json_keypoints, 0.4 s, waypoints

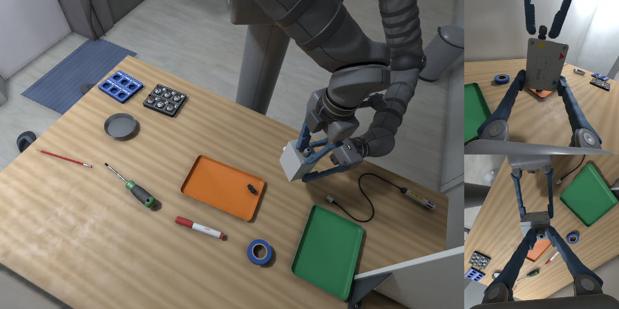R 495 -31 983, -1 1 -100, 97 25 -1, 25. L 477 -7 883, 17 -98 0, -98 -17 0, 69. Camera 791 -312 1517, -49 16 -86, 16 98 10
{"right": {"points": [496.3, -32.1, 1102.6, 473.1, -36.3, 982.8, 516.6, -25.0, 982.4]}, "left": {"points": [455.6, 110.8, 882.6, 432.9, -15.1, 882.6, 520.2, 0.5, 882.5]}}

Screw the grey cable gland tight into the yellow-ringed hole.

{"right": {"points": [495.8, -31.8, 1102.6, 486.2, -51.4, 982.5, 503.3, -9.8, 982.8]}, "left": {"points": [455.7, 110.6, 882.8, 437.8, -14.4, 882.9, 515.5, -0.6, 882.8]}}
